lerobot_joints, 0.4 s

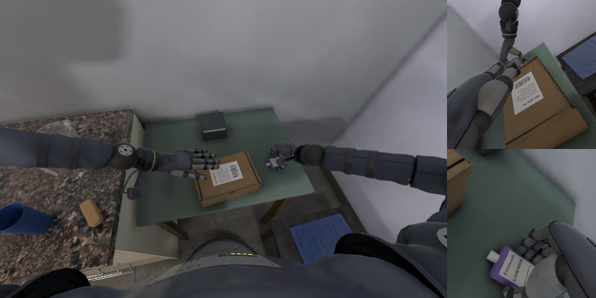R joints 48 65 -89 107 23 -36 66, 472 -280 17, -1 5 -100, 99 17 0, 48, tips 15 12 125, 21 75 126, 4 75 126, -12 74 122, -27 72 109. L joints 97 48 -136 120 -27 6 98, 377 74 134, -1 -26 -96, -15 95 -26, 29, tips 56 -104 74, 27 -144 96, 5 -151 105, -18 -145 97, -40 -123 85. Torso joints 771. Base. Head -6 56. Camera 121 -8 670, 56 -6 -83, -11 -99 0
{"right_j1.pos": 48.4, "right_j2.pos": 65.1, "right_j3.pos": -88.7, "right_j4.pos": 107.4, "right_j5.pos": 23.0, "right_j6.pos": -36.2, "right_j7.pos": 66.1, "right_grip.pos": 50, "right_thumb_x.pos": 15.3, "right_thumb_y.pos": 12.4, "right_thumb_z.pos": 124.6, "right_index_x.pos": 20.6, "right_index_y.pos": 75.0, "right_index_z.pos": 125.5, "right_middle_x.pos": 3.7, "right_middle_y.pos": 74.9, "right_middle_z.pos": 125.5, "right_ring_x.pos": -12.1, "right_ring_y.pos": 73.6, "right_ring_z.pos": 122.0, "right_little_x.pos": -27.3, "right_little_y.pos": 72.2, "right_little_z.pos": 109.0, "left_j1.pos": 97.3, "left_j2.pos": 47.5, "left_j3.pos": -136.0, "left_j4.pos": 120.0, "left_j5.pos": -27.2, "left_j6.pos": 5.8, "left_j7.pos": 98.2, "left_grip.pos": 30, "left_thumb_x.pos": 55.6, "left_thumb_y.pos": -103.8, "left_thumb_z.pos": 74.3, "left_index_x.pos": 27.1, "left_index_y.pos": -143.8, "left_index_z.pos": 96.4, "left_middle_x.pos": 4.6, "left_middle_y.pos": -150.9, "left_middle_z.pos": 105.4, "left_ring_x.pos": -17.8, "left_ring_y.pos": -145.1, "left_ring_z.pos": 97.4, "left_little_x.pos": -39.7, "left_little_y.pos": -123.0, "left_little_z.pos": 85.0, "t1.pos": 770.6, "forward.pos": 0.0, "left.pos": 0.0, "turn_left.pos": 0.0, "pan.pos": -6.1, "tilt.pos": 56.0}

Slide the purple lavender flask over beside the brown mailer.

{"right_j1.pos": 48.8, "right_j2.pos": 65.4, "right_j3.pos": -88.6, "right_j4.pos": 108.2, "right_j5.pos": 23.4, "right_j6.pos": -36.9, "right_j7.pos": 66.0, "right_grip.pos": 32, "right_thumb_x.pos": 15.7, "right_thumb_y.pos": 29.9, "right_thumb_z.pos": 122.5, "right_index_x.pos": 20.6, "right_index_y.pos": 67.0, "right_index_z.pos": 124.2, "right_middle_x.pos": 3.7, "right_middle_y.pos": 71.4, "right_middle_z.pos": 124.4, "right_ring_x.pos": -12.0, "right_ring_y.pos": 71.3, "right_ring_z.pos": 121.8, "right_little_x.pos": -27.3, "right_little_y.pos": 71.7, "right_little_z.pos": 109.0, "left_j1.pos": 97.3, "left_j2.pos": 47.6, "left_j3.pos": -136.0, "left_j4.pos": 120.1, "left_j5.pos": -27.2, "left_j6.pos": 5.8, "left_j7.pos": 98.1, "left_grip.pos": 30, "left_thumb_x.pos": 55.3, "left_thumb_y.pos": -104.2, "left_thumb_z.pos": 75.0, "left_index_x.pos": 27.1, "left_index_y.pos": -143.8, "left_index_z.pos": 96.4, "left_middle_x.pos": 4.6, "left_middle_y.pos": -153.9, "left_middle_z.pos": 101.6, "left_ring_x.pos": -17.8, "left_ring_y.pos": -144.7, "left_ring_z.pos": 98.3, "left_little_x.pos": -39.8, "left_little_y.pos": -123.0, "left_little_z.pos": 85.1, "t1.pos": 770.7, "forward.pos": 0.0, "left.pos": 0.0, "turn_left.pos": 0.0, "pan.pos": -6.2, "tilt.pos": 56.0}
